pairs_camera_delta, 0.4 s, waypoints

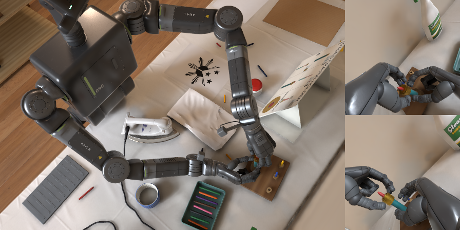R 299 179 1230, 90 -43 9, 41 76 -50, 25, tips 15 27 124, 23 67 125, 6 67 125, -10 40 66, -22 39 59. L 299 151 1192, 14 48 86, -52 -70 48, 32, tips 15 -23 124, 23 -71 125, 6 -70 125, -10 -40 66, -21 -39 59. Base. Camera 1270, -14 -49 -86

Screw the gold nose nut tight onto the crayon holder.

R: position x=+7 y=-4 z=+2 rotation rx=+0.1 ry=-0.7 rz=-0.2 grip=+1 thumb thumb_x=+0 thumb_y=+0 thumb_z=+0 index index_x=+0 index_y=+0 index_z=+0 middle middle_x=+0 middle_y=-1 middle_z=+0 ring ring_x=+0 ring_y=+0 ring_z=+0 little little_x=+0 little_y=+0 little_z=+0 | L: position x=+0 y=+0 z=+0 thumb thumb_x=+0 thumb_y=+0 thumb_z=+0 index index_x=+0 index_y=+0 index_z=+0 middle middle_x=+0 middle_y=+0 middle_z=+0 ring ring_x=+0 ring_y=+0 ring_z=+0 little little_x=+0 little_y=+0 little_z=+0 | base forward=+0 left=+0 turn_left=+0.0
